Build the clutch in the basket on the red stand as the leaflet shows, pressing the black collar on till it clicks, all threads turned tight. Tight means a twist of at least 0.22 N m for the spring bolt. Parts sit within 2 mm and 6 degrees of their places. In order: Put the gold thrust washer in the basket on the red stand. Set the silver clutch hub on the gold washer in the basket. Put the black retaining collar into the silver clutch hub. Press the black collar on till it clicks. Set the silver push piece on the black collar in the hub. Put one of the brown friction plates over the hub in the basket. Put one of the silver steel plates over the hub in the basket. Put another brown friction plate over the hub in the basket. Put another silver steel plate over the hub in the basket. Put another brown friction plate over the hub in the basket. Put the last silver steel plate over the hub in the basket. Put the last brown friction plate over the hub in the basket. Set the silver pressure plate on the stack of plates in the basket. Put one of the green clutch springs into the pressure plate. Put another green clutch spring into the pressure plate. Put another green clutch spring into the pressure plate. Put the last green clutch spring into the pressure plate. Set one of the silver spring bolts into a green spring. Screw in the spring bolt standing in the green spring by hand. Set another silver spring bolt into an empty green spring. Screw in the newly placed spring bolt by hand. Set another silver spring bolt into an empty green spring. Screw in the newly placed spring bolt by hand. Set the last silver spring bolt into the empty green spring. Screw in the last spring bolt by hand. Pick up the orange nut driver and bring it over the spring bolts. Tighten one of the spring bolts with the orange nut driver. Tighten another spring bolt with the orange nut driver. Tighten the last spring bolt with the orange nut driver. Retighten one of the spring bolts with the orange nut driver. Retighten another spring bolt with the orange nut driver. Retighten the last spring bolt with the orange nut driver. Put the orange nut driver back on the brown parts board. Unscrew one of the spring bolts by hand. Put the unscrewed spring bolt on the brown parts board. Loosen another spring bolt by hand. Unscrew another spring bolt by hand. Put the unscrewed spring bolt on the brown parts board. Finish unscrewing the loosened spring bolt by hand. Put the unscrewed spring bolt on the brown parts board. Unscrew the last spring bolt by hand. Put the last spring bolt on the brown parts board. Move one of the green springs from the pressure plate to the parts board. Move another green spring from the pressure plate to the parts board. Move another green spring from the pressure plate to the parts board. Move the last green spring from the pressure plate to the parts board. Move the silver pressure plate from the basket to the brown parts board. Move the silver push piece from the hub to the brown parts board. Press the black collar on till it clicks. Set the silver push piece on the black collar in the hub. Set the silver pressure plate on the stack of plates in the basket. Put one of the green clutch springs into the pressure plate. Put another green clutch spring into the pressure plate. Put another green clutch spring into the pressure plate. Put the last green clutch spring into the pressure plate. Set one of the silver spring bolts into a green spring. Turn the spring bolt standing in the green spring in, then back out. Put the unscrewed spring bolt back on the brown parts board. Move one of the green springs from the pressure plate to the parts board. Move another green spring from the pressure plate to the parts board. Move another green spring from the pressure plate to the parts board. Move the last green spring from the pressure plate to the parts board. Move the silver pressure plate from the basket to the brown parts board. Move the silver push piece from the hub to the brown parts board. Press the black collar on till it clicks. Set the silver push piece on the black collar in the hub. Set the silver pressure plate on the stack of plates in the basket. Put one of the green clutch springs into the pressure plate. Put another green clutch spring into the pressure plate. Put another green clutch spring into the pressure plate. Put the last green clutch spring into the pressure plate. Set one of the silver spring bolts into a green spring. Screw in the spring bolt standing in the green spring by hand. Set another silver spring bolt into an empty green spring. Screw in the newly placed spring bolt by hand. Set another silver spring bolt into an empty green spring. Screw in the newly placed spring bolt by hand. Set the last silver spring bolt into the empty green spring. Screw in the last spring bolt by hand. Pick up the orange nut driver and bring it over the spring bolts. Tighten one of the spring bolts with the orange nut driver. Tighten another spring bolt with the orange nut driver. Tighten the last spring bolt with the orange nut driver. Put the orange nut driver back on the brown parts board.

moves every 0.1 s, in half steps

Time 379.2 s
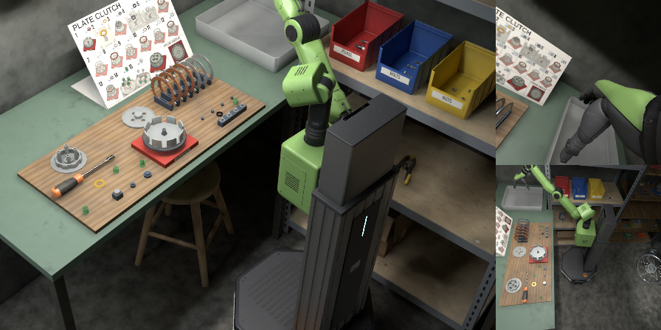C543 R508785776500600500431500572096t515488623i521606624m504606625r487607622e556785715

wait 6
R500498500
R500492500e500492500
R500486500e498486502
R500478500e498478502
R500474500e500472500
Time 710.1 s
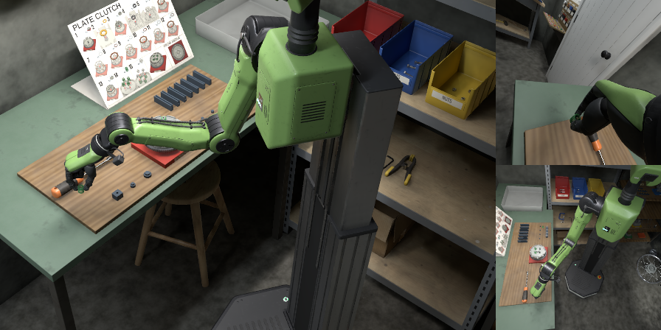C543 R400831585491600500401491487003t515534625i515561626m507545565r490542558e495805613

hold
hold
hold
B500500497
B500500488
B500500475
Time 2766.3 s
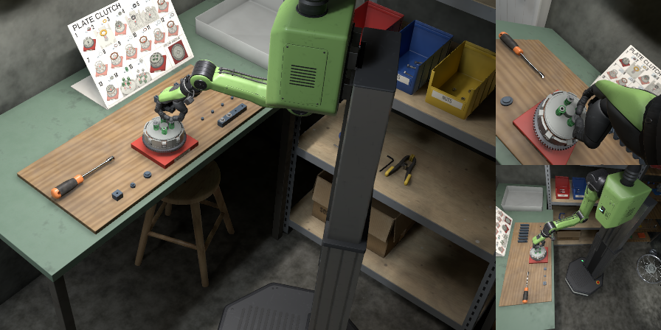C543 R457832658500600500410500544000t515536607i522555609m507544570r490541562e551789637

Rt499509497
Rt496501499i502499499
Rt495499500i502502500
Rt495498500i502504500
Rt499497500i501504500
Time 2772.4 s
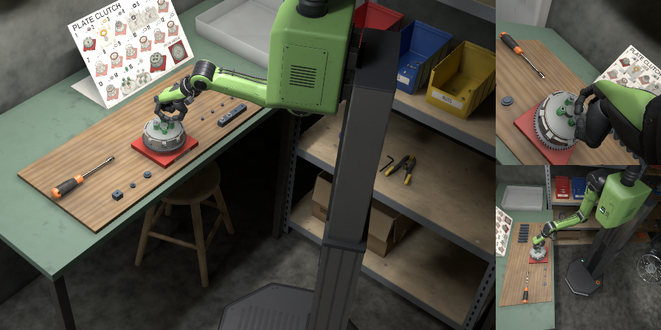C543 R457832658500600500410500544000t511537607i525554609m507544570r490541562e551789637

Rt495498499i504502499
Rt499497500i502504500
Rt503497500i497504500
Rt508497500i493504500
Rt509498500i491503500
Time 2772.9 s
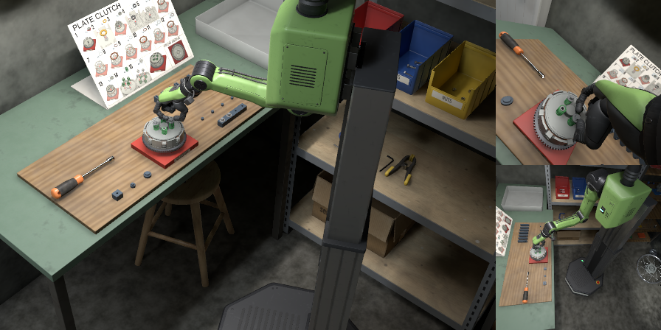C543 R457832658500600500410500544004t514533606i522560608m507544570r490541562e551789637

Rt507500500i495500500
Rt503503499i498495499
Rt501507498i501491498
Rt500508497i501491497
Rt499507498i501492497
Rt498507497
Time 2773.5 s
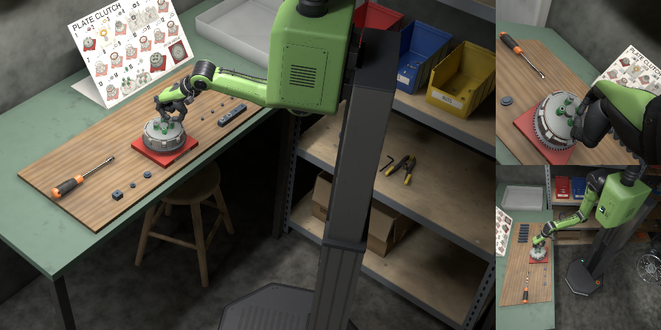C543 R457832658500600500410500544000t518535607i518556609m507544570r490541562e551789637

Ri502492496
Rt498507497
Rt498508496i503492496
Rt498508496
Rt498509496i501492496
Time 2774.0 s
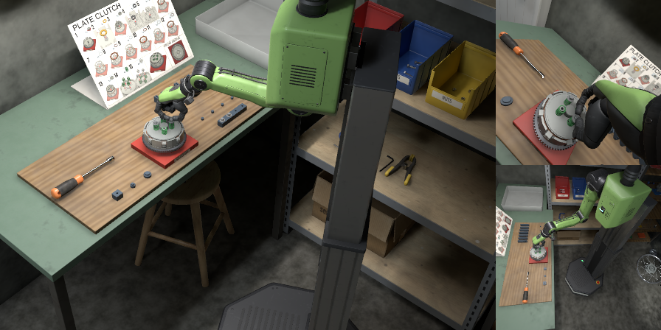C543 R457832658500600500410500544000t515536607i523555609m507544570r490541562e551789637

Ri500491496
hold
Rt500505498i500495497
Rt497501499i501500499
Rt494498500i502504500
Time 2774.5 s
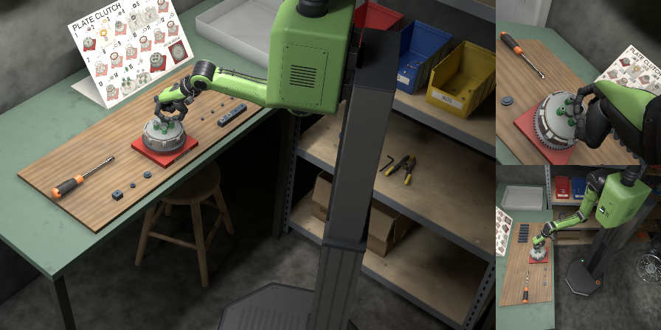C543 R457832658500600500410500544000t511537606i526553608m507544570r490541562e551789637

Rt496498500
Rt501497500i499505500
Rt506497500i494504500
Rt508497500i492504500
Rt499500500i501500500
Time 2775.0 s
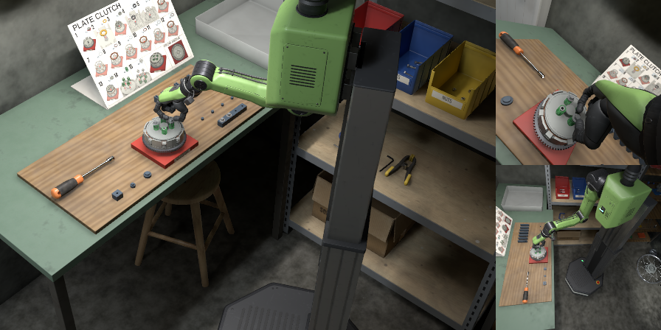C543 R457832658500600500410500544004t515533606i521560609m507544570r490541562e551789637

Rt499500500i501501500m500500502r500500502
Rt503499500i498502499m499499504r500499504
Ri494503499
Rt504501500i496500500
hold
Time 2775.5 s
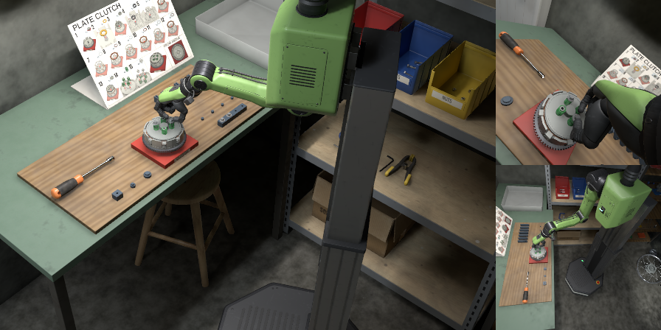C543 R457832658500600500410500544005t517533607i519562608m506543574r490540566e551789637

hold
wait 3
R500502498t500499500i499500500
R498502498500498500500
R498502498
hold
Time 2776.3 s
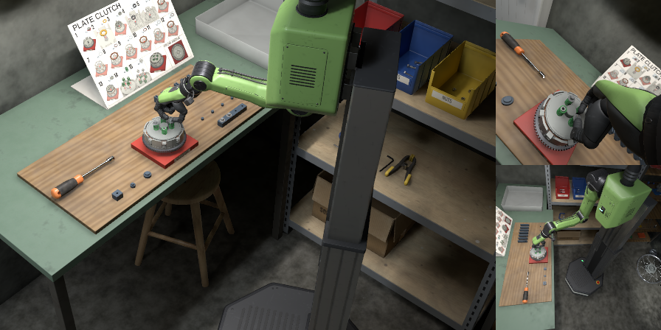C543 R456832658500600500410500544004t517533607i518561608m506543574r490540566e551789636

hold
Rt500505500i501494500
hold
Rt500501500i501494499
R500500500t500499499i500499499
Rt500502498i500497498m500500499r500500499
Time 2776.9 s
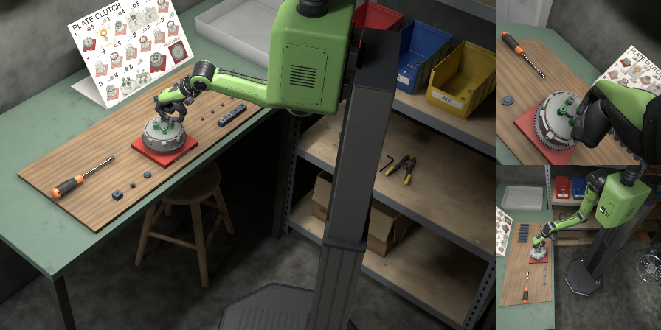C543 R456832658500600500410500544001t517534607i519556608m506543574r490540566e551789636

Rt501504497i501496497m500500497r500500497
Rt501504498
Rt501505498i501495498m500500497r500500497
Rt500503499i500496499m500500497r500500497
Rt500502499i500497499m500500497
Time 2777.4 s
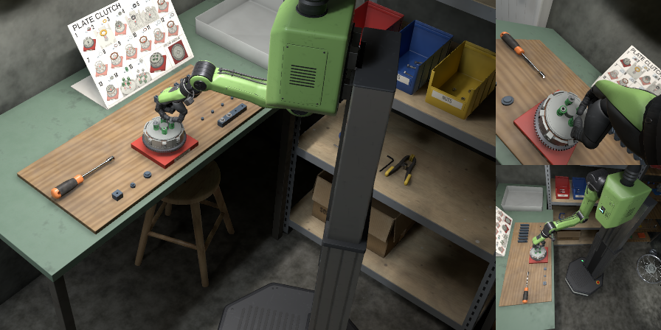C543 R456832658500600500410500544000t518534606i519556609m506543569r490540562e551789636

Rr500501498
Rm500501498
Rm500501499
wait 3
R500496500
hold
R500494500
hold
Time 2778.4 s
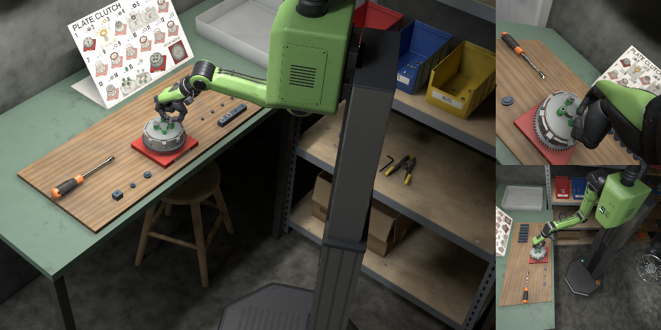C543 R456832658500600500410500544001t518534606i519556609m506544567r490541560e551789636

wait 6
Rt500501500i500499499
Rt500501500i500499500
Rt500498500i500502500
Rt500497500i500503500
Rt500495501i499506500
Rt500498500i499506499m500500502r500499503
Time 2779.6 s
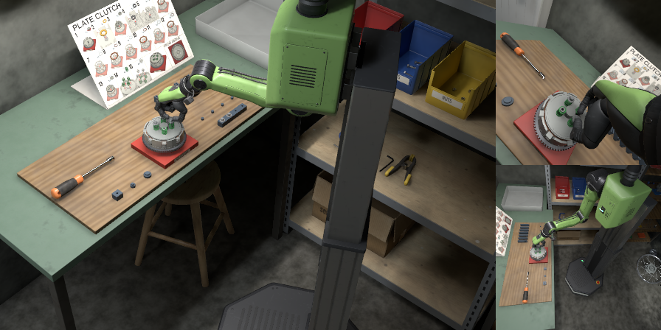C543 R456831658500600500410500544005t517532606i518559609m506544567r490541560e551789637

Ri499504499r500499504
Rm500500502r500499504
Rm500500502r500500503
Rm500500502
Ri500499500m500500502
R502502502500502500500m500500502
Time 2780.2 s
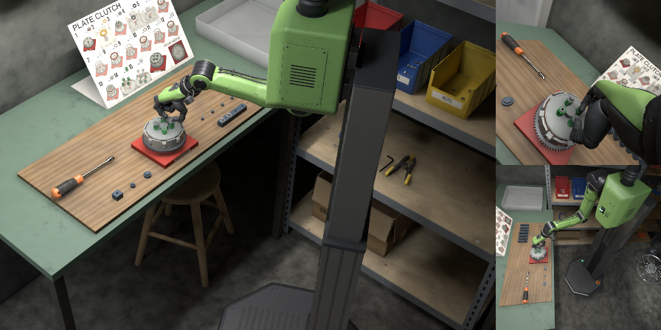C543 R456831658500600500410500544007t517531606i518563608m506544571r490540566e551789636

R502504504m500500502
Rm500500502
Rm500500502
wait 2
Rt500505500i501495500
hold
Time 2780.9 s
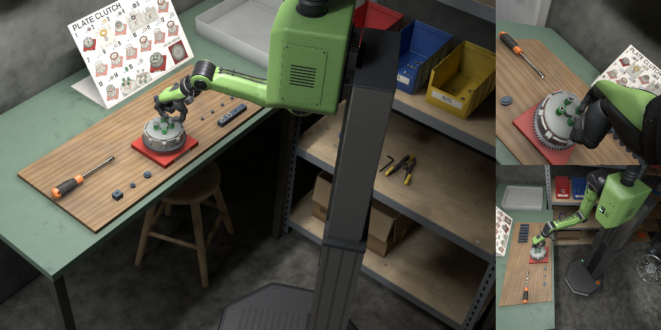C543 R457832659500600500410500544006t517532606i518562608m506544574r490540566e551789637

Ri501495500
Rt500501500i500495500
Rt500497500i500495500
Ri500497500
Rt500500499i500498498
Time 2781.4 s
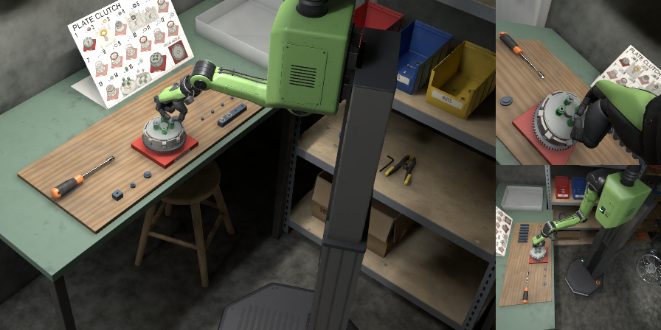C543 R456832659500600500410500544001t517533606i519555609m506544574r490540566e551789637

Rt501504498i501497497m500500497r500500498
Rr500500497
Rt501504499i501496498m500500497
Rt500505498i501494497m500500497r500500497
Rm500500497r500500497
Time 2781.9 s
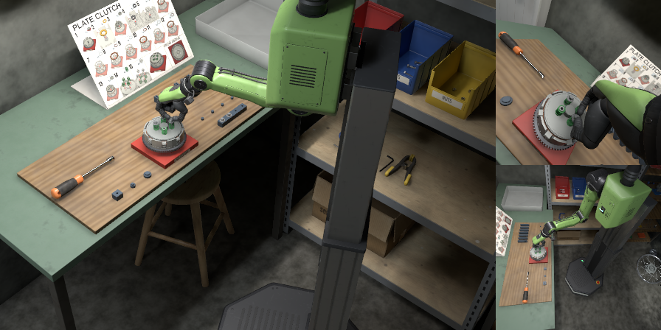C543 R457832659500600500410500544000t518534606i519556608m506544570r490540562e551789637

Rm500500497
Rm500500497r500501497
hold
Rm500500497r500501497
hold
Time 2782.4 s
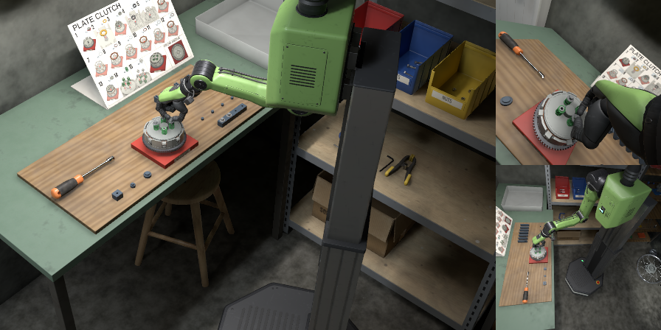C543 R457832659500600500410500544000t518534606i519556608m506544565r490542557e551789637

hold
Rm500501498r500501499
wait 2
Rt501503498i501498498m500499502r500499501
Rt500498500i500504500m500499503r500499502
Ri500505500m500499504r500499503
Rt500498500m500500503r500499503
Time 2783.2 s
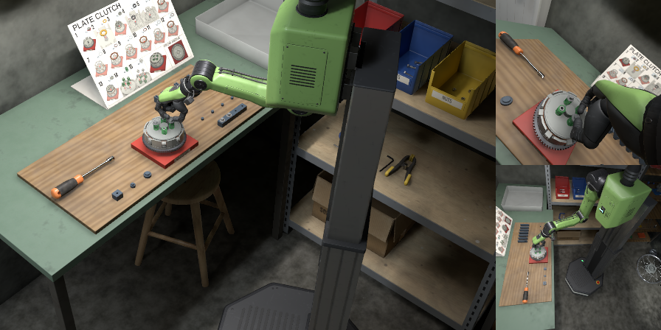C543 R457832659500600500410500544003t518533606i519560608m506544566r490541559e551789637

Rt501499500i499502500m500500503
Rr500500502
Ri499499500
Rt500502499i500496499m500500501
Rt500506498i501492498r500500501
Rt500508498i501490498m500500501
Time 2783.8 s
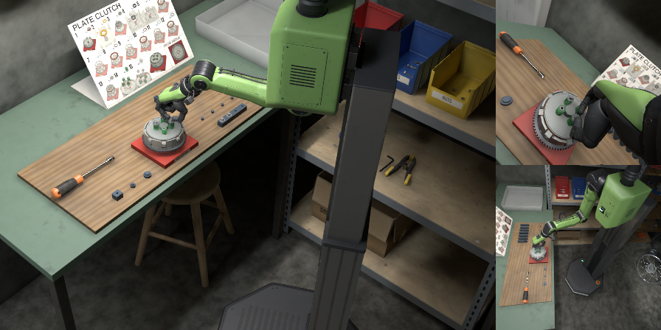C543 R457832659500600500410500544001t518534605i519556607m506543569r490541561e551789637

Rt499507499i501492498r500500501
R500500500t499507498m500500501
Rt498507497i502493496
Rt498507496
Rt498508496i503492496r500500501
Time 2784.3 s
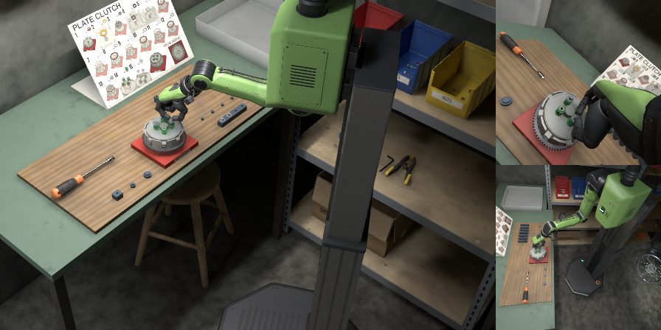C543 R457832659500600500410500544000t516535607i520556608m506543570r490541562e551789637

Rt498508496
Rt498509496m500500501
Rt500509497i500492496
Rt500509497
Rt497501500i502499500
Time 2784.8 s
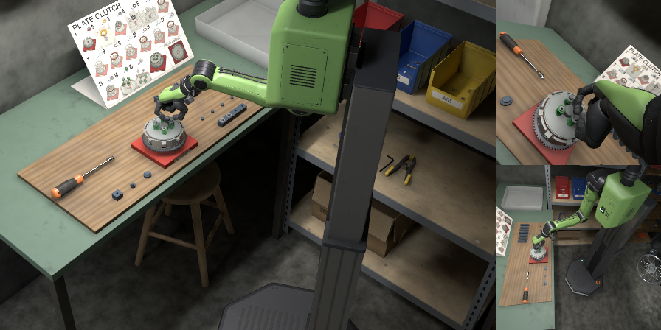C543 R457832659500600500410500544000t512537607i526553608m506543571r490541563e551789637

Rt496498500i502503500
Ri502504500
Rt499497500i500504500
Rt505497500i496504500
Rt509497499i492504500
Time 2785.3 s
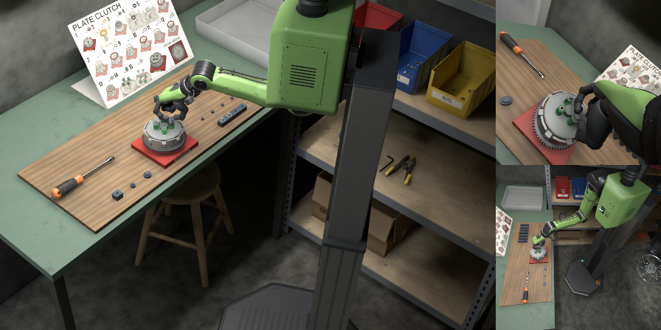C543 R457832659500600500410500544002t512534606i525558608m506543571r490541563e552789637

Rt509498500i492503500
Rt505500499i495499499
Rt502504499i499494498
Rt501507498i501490498
Rt499507498i501491497
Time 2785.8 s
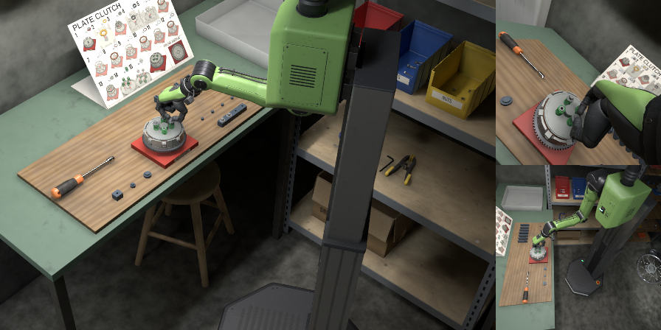C543 R457832659500600500410500544000t518534606i519556608m506543571r490541563e552789637

Rt499507498
Rt499507497i502493497
Rt498507497
Rt498508496
Rt498508496i502492496
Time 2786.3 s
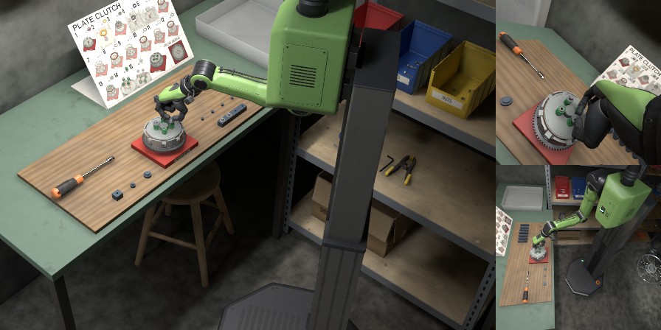C543 R457832659500600500410500544000t515535607i520556608m506543571r490541563e551789637

Rt498509496
Ri501492496
hold
Rt497501500i501498500
Rt496499500i502501500
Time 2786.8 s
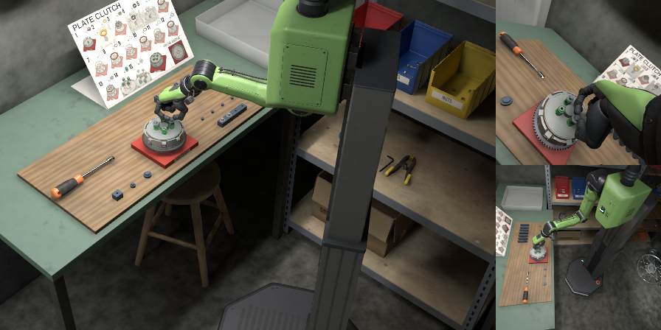C543 R457832659500600500410500544000t511537606i525553608m506543571r490541563e551789637

Rt495498500i503503500
Rt498498500i502504500
Rt503497500i498504500
Rt508497500i494504500
Rt510497500i492503500
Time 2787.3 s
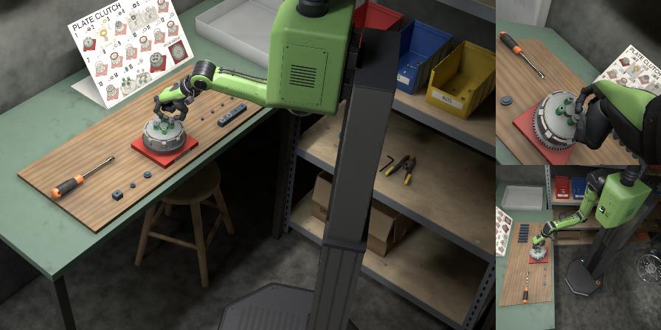C543 R457832659500600500410500544003t514533606i523559608m506543571r490541563e552789637

Rt507500499i494501499
Rt503503499i497496499
Rt501507498i500492498
Rt500508498i501490498
Rt499506498i501492497
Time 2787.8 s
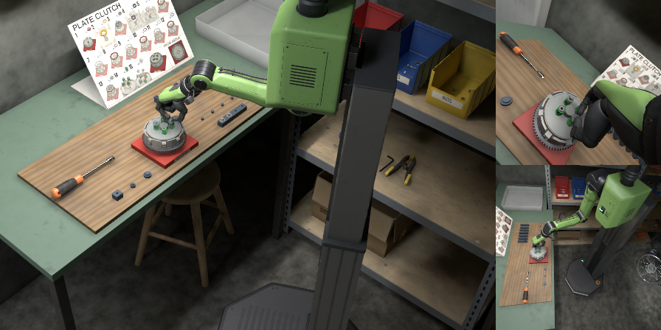C543 R457832659500600500410500544000t518535606i518556608m506543571r490541563e551789637

Rt499507497
Rt498507497i502493496
Ri502492496
Rt498508497i503492496
hold
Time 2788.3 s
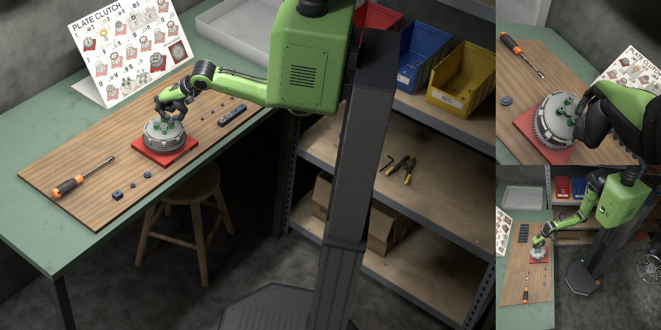C543 R457832659500600500410500544000t515536606i521555608m506543571r490541563e551789637

Rt499508497
Rt499509497i500492496
hold
Rt497500499i503499499
Rt496498499i503503500
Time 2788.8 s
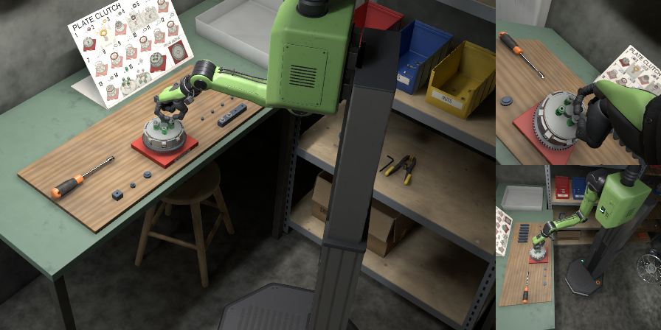C543 R457832659500600500410500544000t510537606i526553608m506543571r490541563e551789637

hold
Rt501497500i500505500
Rt506497500i495504500
Rt509497500i491504500
Rt508498500i492502500
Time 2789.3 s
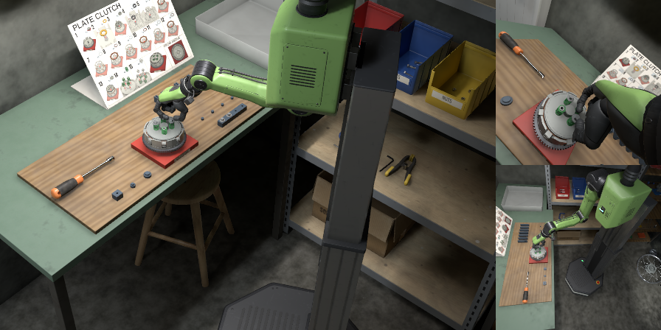C543 R457832659500600500410500544004t515533606i521560608m506543571r490541563e552789637

Rt505501499i496498499
Rt502505499i500493498
Rt501508498i502490497
Rt499507498i501491497
hold
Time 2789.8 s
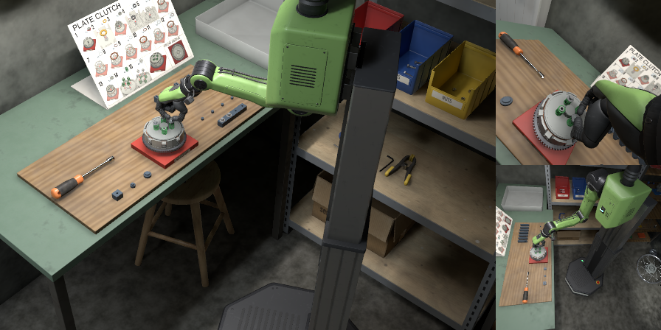C543 R457832659500600500410500544000t517535606i519555608m506543571r490541563e551789637

Rt499507497i501493497
Rt499507497
Rt498507497i502493497
Rt498508497i503492497
hold
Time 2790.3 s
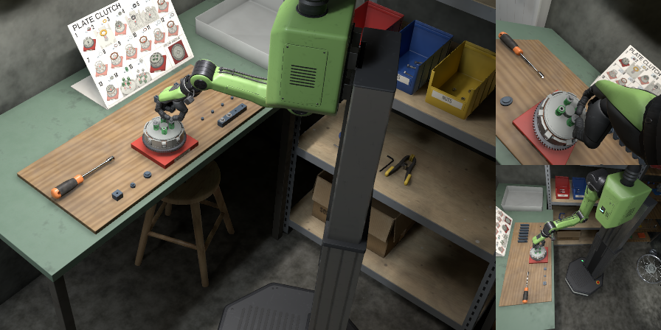C543 R457832659500600500410500544000t515536607i522555609m506543571r490541563e551789637

Rt499509497i501492496
hold
Rt497501499i501499499
Rt496498499i503502499
Rt496498499i503503499
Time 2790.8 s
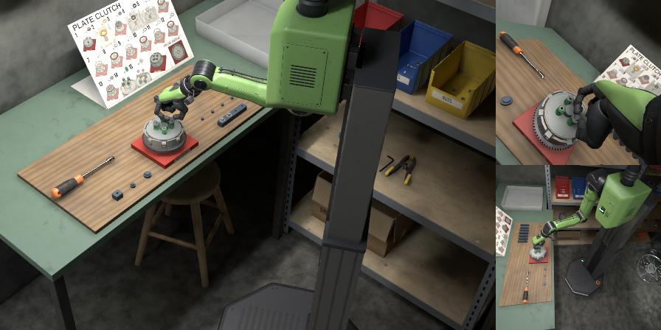C543 R457832659500600500410500544000t510536606i526554608m506543571r490541563e551789637

Rt499497500i501504500
Rt504497500i497504500
Rt508497500i493504500
Rt509498500i492503500
Rt506500500i494500500
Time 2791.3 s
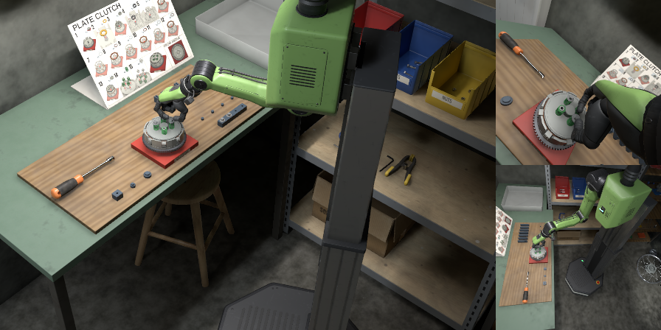C543 R457832659500600500410500544004t517532606i520560608m506543571r490541563e551789637

Rt503504499i498495499
Rt501507498i501491498
Rt500508497i501491497
Rt499507498
Rt499507497i502493497
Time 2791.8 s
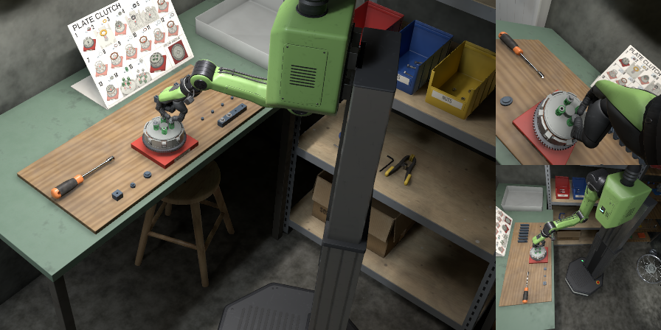C543 R457832659500600500410500544000t517535606i518556608m506543571r490541563e551789637

Rt499507497
Rt499507497i502492497
Rt498507497
Rt498508497i501492497
Ri501492496
